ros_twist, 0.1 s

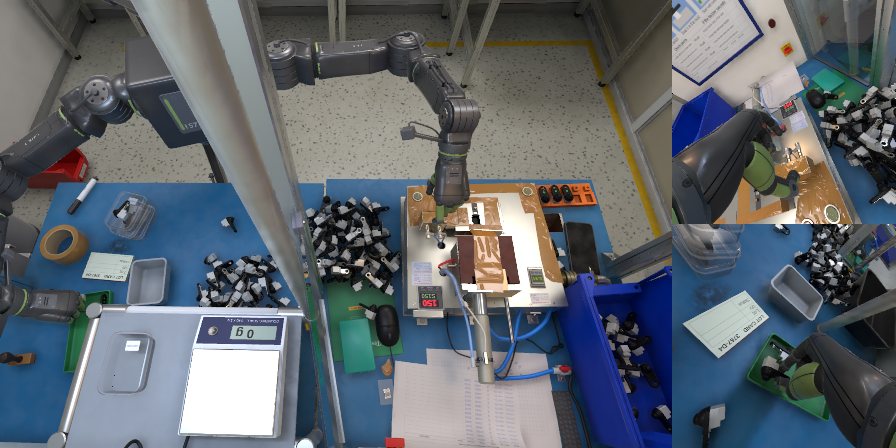R 458 -446 52, -3 -24 -97, 10 96 -24, 0, tips 15 38 124, 17 55 126, 6 44 67, -10 40 60, -21 40 54. L 483 487 210, -2 -9 -100, -98 17 0, 40, tips 16 -9 116, 15 -85 117, 7 -43 74, -10 -40 66, -21 -39 59. Base. Camera 829 193 1014, -41 7 -91, 24 97 -3

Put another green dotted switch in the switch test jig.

right_twist: {linear: {x: -0.003, y: 0.005, z: 0.081}, angular: {x: 0.00, y: 0.00, z: 0.00}}
right_gripper: {position: 0.000}
right_thumb: {thumb_x: 0.000, thumb_y: 0.000, thumb_z: 0.000}
right_index: {index_x: 0.000, index_y: 0.000, index_z: 0.000}
right_middle: {middle_x: 0.000, middle_y: 0.000, middle_z: 0.000}
right_ring: {ring_x: 0.000, ring_y: 0.000, ring_z: 0.000}
right_little: {little_x: 0.000, little_y: 0.000, little_z: 0.000}
left_twist: {linear: {x: 0.000, y: 0.000, z: 0.000}, angular: {x: 0.00, y: 0.00, z: 0.00}}
left_gripper: {position: 0.040}
left_thumb: {thumb_x: 0.000, thumb_y: 0.000, thumb_z: 0.000}
left_index: {index_x: 0.000, index_y: 0.000, index_z: 0.000}
left_middle: {middle_x: 0.000, middle_y: 0.000, middle_z: 0.000}
left_ring: {ring_x: 0.000, ring_y: 0.000, ring_z: 0.000}
left_little: {little_x: 0.000, little_y: 0.000, little_z: 0.000}
cmd_vel: {linear: {x: 0.000, y: 0.000}, angular: {z: 0.00}}
